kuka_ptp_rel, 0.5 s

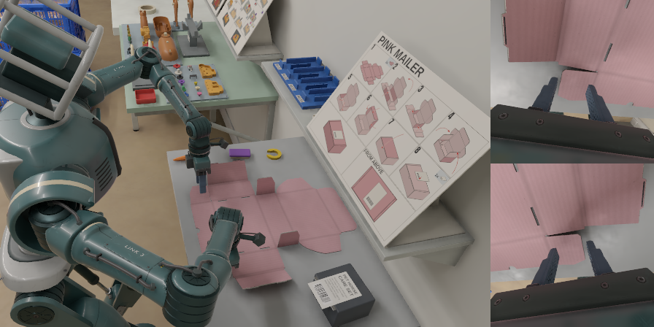R joints 92 48 -113 114 -95 62 -115, 399 -171 37, 0 14 -99, 0 -99 -14, 48. L joints 89 47 -110 113 84 -64 67, 399 157 38, 0 -14 -99, 1 -99 14, 49. Torso joints 378. Base. Camera 215 -849 981, 24 73 -64, 96 -26 6

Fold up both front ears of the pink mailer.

R: PTP_REL {A1 -4.07, A2 5.44, A3 3.93, A4 -0.15, A5 6.66, A6 -9.20, A7 -9.30}
L: PTP_REL {A1 -4.34, A2 5.39, A3 4.14, A4 0.01, A5 5.89, A6 9.63, A7 -8.80}
